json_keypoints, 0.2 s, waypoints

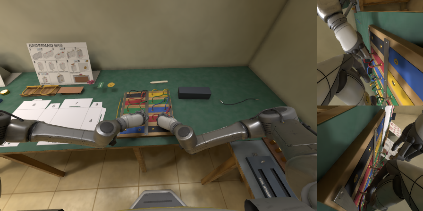R 557 -65 46, 85 -21 -48, 24 97 0, 0, tips 18 42 122, 19 58 124, 7 48 68, -11 47 60. L 551 91 81, 88 -1 -48, 1 100 0, 20, tips 16 -26 122, 17 -76 124, 7 -48 80, -11 -44 71. Base. Head -2 49. Camera 133 -2 629, 66 -3 -75, -4 -100 0
{"right": {"points": [454.8, -39.2, 103.2, 554.7, -74.2, 45.7, 559.5, -54.8, 45.7], "thumb": [18.3, 42.4, 122.2], "index": [19.4, 58.3, 124.5], "middle": [6.8, 48.3, 67.7], "ring": [-10.8, 46.5, 60.4]}, "left": {"points": [445.7, 92.1, 139.0, 551.0, 111.0, 81.3, 550.7, 71.4, 81.2], "thumb": [15.6, -25.7, 122.1], "index": [17.5, -75.6, 123.6], "middle": [6.9, -47.5, 79.6], "ring": [-10.8, -43.7, 70.8]}, "base": [0.0, 0.0, 0.000], "head": [-0.040, 0.848]}

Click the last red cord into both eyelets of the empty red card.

{"right": {"points": [455.7, -39.8, 98.5, 555.5, -74.8, 41.0, 560.3, -55.4, 40.9], "thumb": [22.3, 60.2, 113.2], "index": [23.2, 40.2, 113.6], "middle": [6.8, 48.3, 68.3], "ring": [-10.8, 46.8, 61.1]}, "left": {"points": [445.7, 91.9, 138.9, 551.1, 111.2, 81.2, 550.7, 70.9, 81.1], "thumb": [16.1, -25.5, 121.9], "index": [17.3, -76.2, 123.4], "middle": [7.0, -47.5, 78.9], "ring": [-10.7, -43.7, 70.6]}, "base": [-0.1, 0.0, 0.000]}
